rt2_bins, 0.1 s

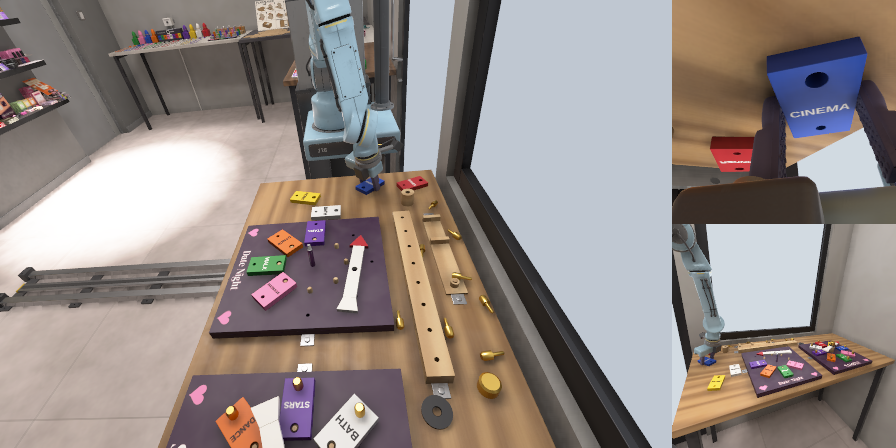R 414 105 -6, -16 18 -97, -76 -65 1, 43. Base. Camera 1169 35 471, -78 -6 -62, 1 99 -10

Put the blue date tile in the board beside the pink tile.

0 128 128 131 128 128 128 119 128 128 128
